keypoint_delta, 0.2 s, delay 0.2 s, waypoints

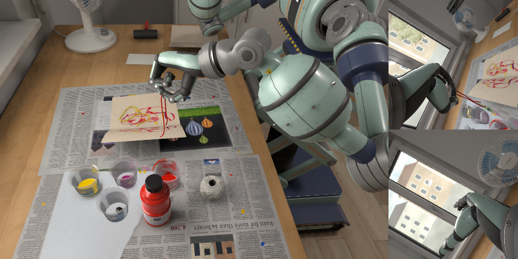R -136 224 829, -47 -17 -87, -87 -5 48, 96, tips 15 -12 123, 21 106 124, 4 106 125, -13 107 122. L -60 376 479, -47 87 -14, 73 30 -61, 0, tips 19 -40 107, 21 -50 108, 6 -45 63, -10 -44 55. Camera 1358, 2 70 71, 100 -3 0

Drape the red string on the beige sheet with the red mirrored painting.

R500500500500499499500499499 L499499501503502498496499504t499492496i500508494m500500500r500500500
